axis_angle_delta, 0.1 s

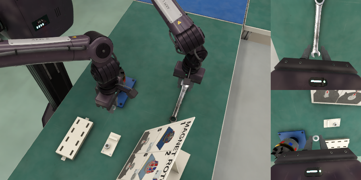R 496 -75 127, 0 0 -100, 26 -97 0, 23. L 643 214 53, 0 0 -100, -97 -24 0, 35. Base. Camera 812 -339 812, -35 45 -82, 80 61 -1

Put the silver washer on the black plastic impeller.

right position: -3.4 4.3 2.6; rotation: -0.31 0.95 -0.08 0.3; gripper: 2.0
left position: 0.0 0.0 0.0
base: 0.0 0.0 0.0
